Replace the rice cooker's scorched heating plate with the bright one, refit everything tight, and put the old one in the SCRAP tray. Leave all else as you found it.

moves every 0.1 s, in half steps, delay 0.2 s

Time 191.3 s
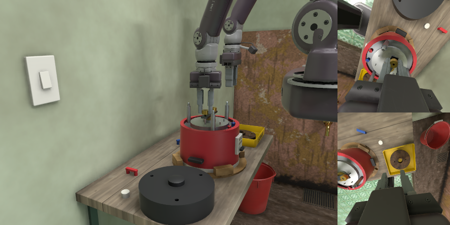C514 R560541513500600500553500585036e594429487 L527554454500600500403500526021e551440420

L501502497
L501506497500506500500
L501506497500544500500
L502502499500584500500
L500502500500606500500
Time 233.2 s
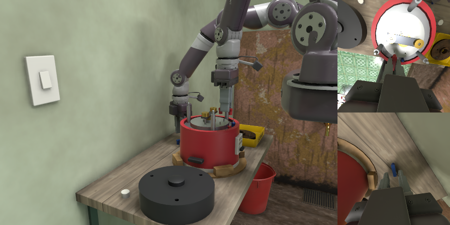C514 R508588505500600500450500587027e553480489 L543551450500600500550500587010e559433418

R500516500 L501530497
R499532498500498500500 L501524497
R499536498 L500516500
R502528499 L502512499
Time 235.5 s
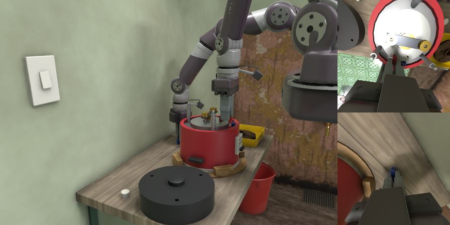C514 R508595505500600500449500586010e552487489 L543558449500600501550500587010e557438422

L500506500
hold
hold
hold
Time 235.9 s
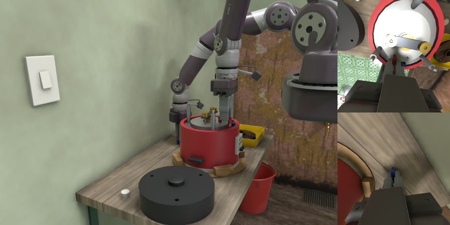C514 R507595505500600500449500586010e552487489 L543558449500600500550500587010e557438422

hold
L501504497
L501508497
L502510499
L502510499
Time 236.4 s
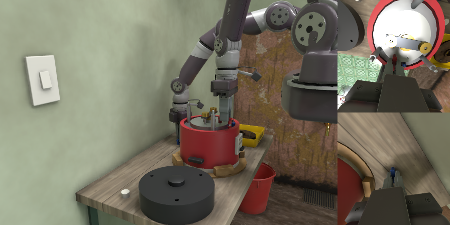C514 R508595505500600500449500586010e552487489 L543559449500600500550500587010e556439423

L502514499
L502518499
L502518499
hold
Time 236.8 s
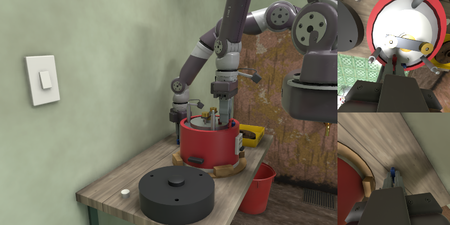C514 R508595504500600500449500586010e552487489 L542560449500600501550500587010e556439423

L502510499
L502504499
L504502499
hold
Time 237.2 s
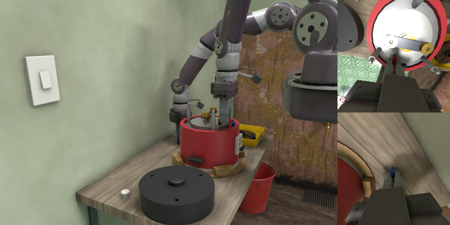C514 R508595504500600500449500586010e552487489 L542560449500600501550499587010e556439423

hold
L502498499
L502494499
hold
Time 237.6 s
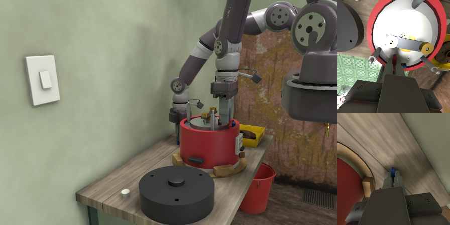C514 R507595505500600500449500586010e552487489 L542560449500600501550499587010e556439423

hold
L502494499500502500517
hold
hold
hold
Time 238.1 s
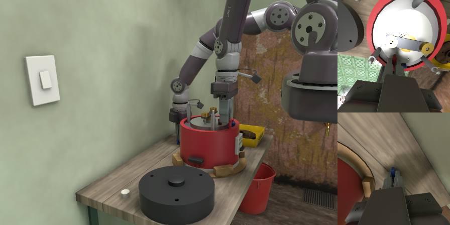C514 R507595505500600500449500586010e552487489 L542560449500600501550499586027e556439423

R502488499 L501488497
R501468497500502500500 L501470497
R503438495500506500500 L500448494500500500503
R508410491500510500500 L493428485500502500500
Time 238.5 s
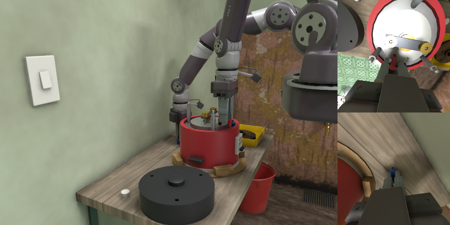C514 R508594505500600500450500586010e552484489 L542558449500600501550500586027e557437421

R514390485499516498500 L482420472498506501508
R522384476499520498500 L466422454498508501500
R530386465499526498500 L450434437498510501514
R541392451499530498500 L436450422498510501500
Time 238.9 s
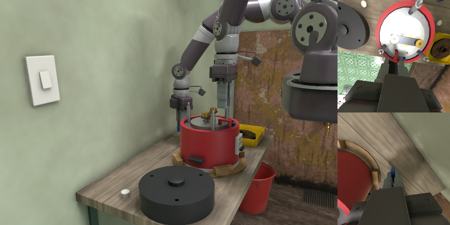C514 R509578503499600500456500590010e555471487 L540545447500600501552500585027e560430413

R552402441499536498500 L429472412498510501506
R560414432499540498500 L425494407498512501500
R567428423499544496500 L427518406498512501506
R573444415499548496500 L428538410497512503500
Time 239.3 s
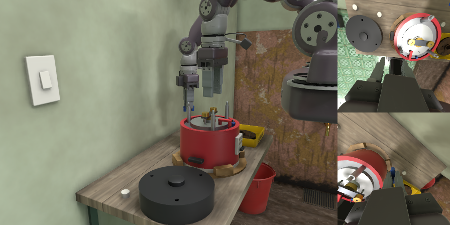C514 R518553492498600500480499598010e568445478 L526535430501600501559499581047e558424398

R578462411499550498500 L434558416497510503505
R581480408499552498500 L441574425497508503500
R577498414497552499500 L450588437499508503503
R568514425497550499500 L460600450499508503500
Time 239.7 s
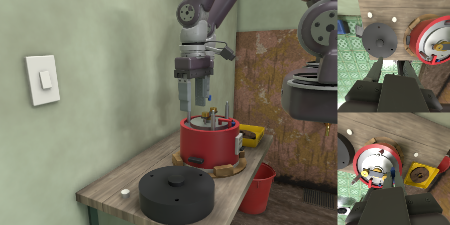C514 R533543474499600501514499599010e580433467 L511544412501600501565499576058e544430396

R553528445497542499500 L471606463499506503500
R533534466499530498500 L482606477497506503500
R518528484500520500500 L491592486499504503503
R508514493 L497568492
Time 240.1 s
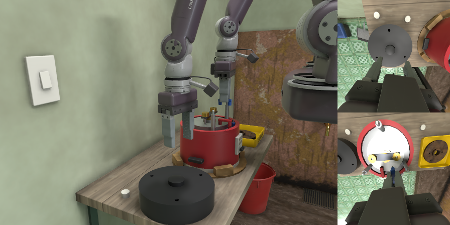C514 R545547460500600500546500589010e583432461 L503565403501600501569499573061e527445396

L501540496
R504498501 L504516499
hold
hold
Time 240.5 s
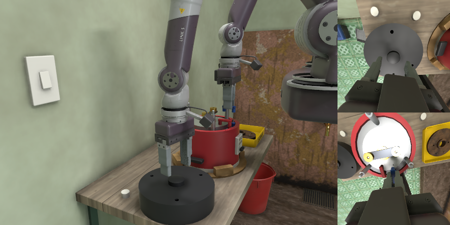C514 R546550458500600500551500586010e582433461 L502577402501600501570499572064e522453396

hold
hold
hold
R503500501
hold
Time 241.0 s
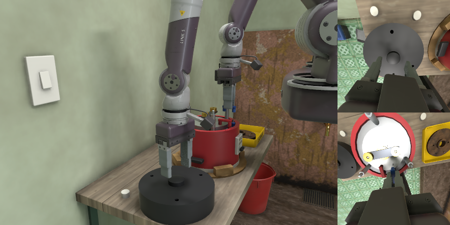C514 R546550459500600500551500586010e582433461 L502578402500600501570499572064e522453396

hold
R503498501
hold
R503500501
R503514501
R503528501 L502502499
R503528501 L502518499498502501500
R503522501e489510499 L502534499498504501500e491534503
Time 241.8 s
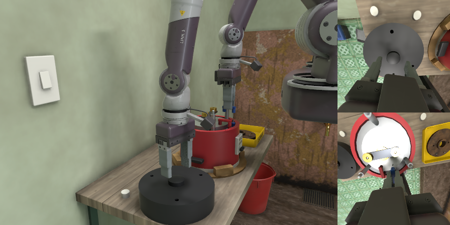C514 R546551459500600500551500586010e581434461 L502577402500600501570499572064e522453396

R502516499e483510499 L503536501
R504514499e485506499 L503528501
L500514500
L502506499
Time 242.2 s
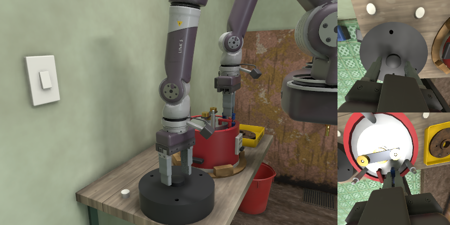C514 R546557459500600500551500586010e577437460 L502584402500600500571500570064e519460397

hold
R503498501 L504498501500500500460
L503498501500500500460
L503498501500500500460
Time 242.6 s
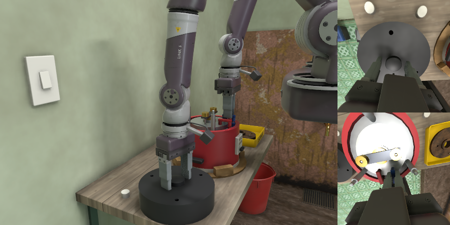C514 R546558459500600500551500586010e576438460 L502586402500600500571500570062e519461397

L503498501500500500490
L502498499500500500490
L502498499500500500490
hold
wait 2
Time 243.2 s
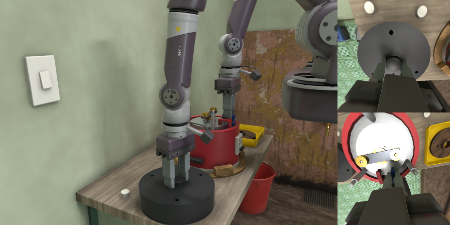C514 R546558459500600500551500586010e576438460 L502586402500600500571500570042e519461397

hold
hold
R503502501
R503508501
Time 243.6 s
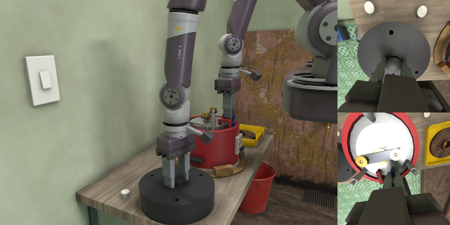C514 R546558459500600500551500586010e576438460 L502586402500600500571500570042e519461397

R503510501
R503512501
R503514501
R503520501
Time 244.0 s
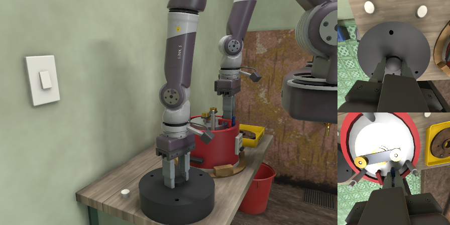C514 R546559459500600500551500586010e575439461 L502586401500600500571500570042e519461397

hold
hold
R503510501
R503504501
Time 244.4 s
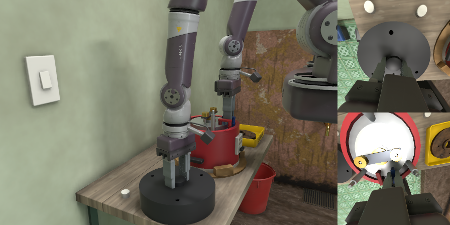C514 R546559459499600500551500586010e575439461 L502586401500600500571500570042e519461397

hold
R503502501
hold
hold
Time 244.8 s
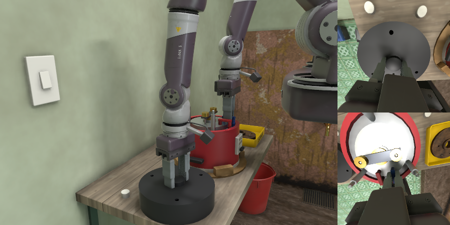C514 R546559459500600500551500586010e575439460 L502586402500600500571500570042e519461397

R503498501
R503496501
R503494501
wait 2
R503494501500498500517
hold
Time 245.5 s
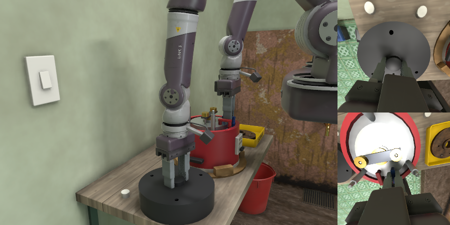C514 R546559459500600500551500586010e575439460 L502586402500600500571500570042e519461397

hold
hold
R503488501 L503486501
R503468501 L503466501
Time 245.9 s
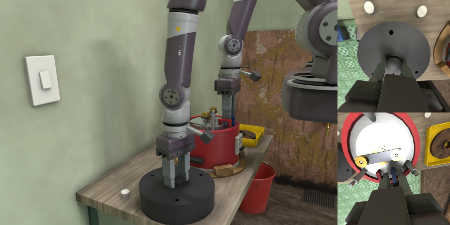C514 R546559459500600500550500587027e576438461 L502586402500600500571500570042e519461397

R503446508 L503436503
R501434516 L506408506
R495440535500500500503 L509390514
R490462558 L512382523
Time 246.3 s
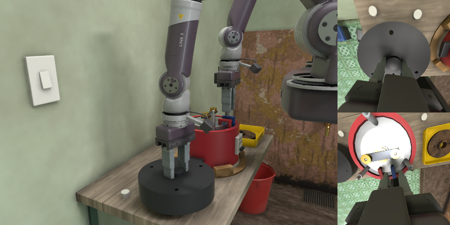C514 R546551460500600500550500587027e580434461 L502577402500600500571500570042e522455397

R481490582499502498503 L518382534
R476518600 L523386545
R474542612500500500503 L529392556
R474558612 L533400567502500499500
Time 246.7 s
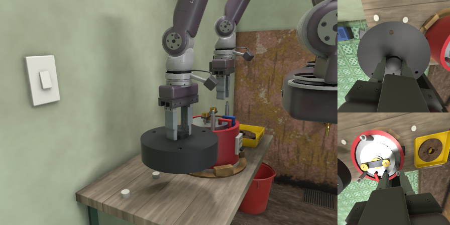C514 R542546476501600499551500586033e582432470 L506550408499600500571501570042e540433396

R477570609 L538408578
R477576602 L545420586
R478584594503500501505 L550434595501500497500
R481588584 L551448603
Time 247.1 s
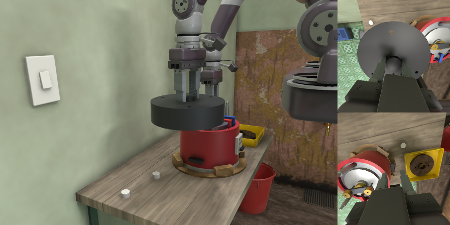C514 R537559499501600499550501586036e572444485 L513531424499600500571501570042e555424397

R488592565 L553464609
R494596538 L555478610
R499590515 L553496605
R501572504 L547512590504498499500
